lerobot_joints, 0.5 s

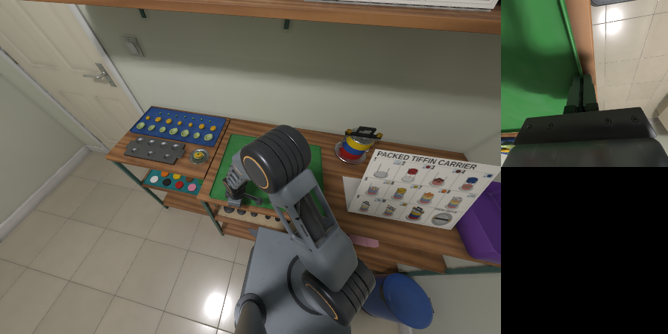R joints -54 41 117 0 21 140, 290 317 16, 0 1 -100, -100 -7 0, 3. Torso joints 547. Base. Head 14 55. Camera 9 185 744, 55 14 -82, 25 -97 0
{"j1.pos": -54.0, "j2.pos": 41.0, "j3.pos": 117.4, "j4.pos": 0.4, "j5.pos": 21.1, "j6.pos": 139.8, "grip.pos": 3, "t1.pos": 547.2, "forward.pos": 0.0, "left.pos": 0.0, "turn_left.pos": 0.0, "pan.pos": 14.5, "tilt.pos": 55.5}

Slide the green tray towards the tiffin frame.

{"j1.pos": -44.7, "j2.pos": 42.7, "j3.pos": 113.4, "j4.pos": 0.5, "j5.pos": 23.3, "j6.pos": 130.7, "grip.pos": 0, "t1.pos": 547.2, "forward.pos": 0.0, "left.pos": 0.0, "turn_left.pos": 0.0, "pan.pos": 14.4, "tilt.pos": 55.4}
